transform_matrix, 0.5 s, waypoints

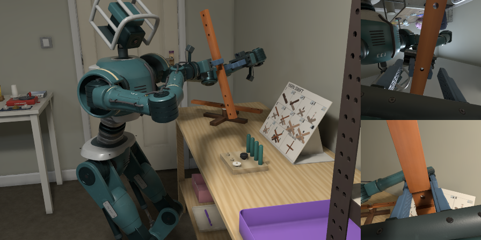R 385 141 429, 51 85 11, 81 -52 28, 36. L 418 192 399, -47 -87 -12, 82 -48 32, 68. Base. Camera 781 -1297 659, -35 89 -31, 93 36 -3
right matrix: -0.294 0.809 0.510 0.385 0.054 -0.518 0.853 0.141 0.954 0.278 0.109 0.429; gripper: 0.036
left matrix: 0.338 0.815 -0.471 0.418 -0.049 -0.484 -0.874 0.192 -0.940 0.318 -0.124 0.399; gripper: 0.068
base: 0.000 0.000 0.000

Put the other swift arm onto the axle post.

right matrix: -0.332 0.808 0.486 0.378 0.054 -0.498 0.865 0.144 0.942 0.314 0.121 0.432; gripper: 0.000
left matrix: 0.338 0.815 -0.471 0.417 -0.049 -0.485 -0.873 0.188 -0.940 0.319 -0.124 0.397; gripper: 0.058
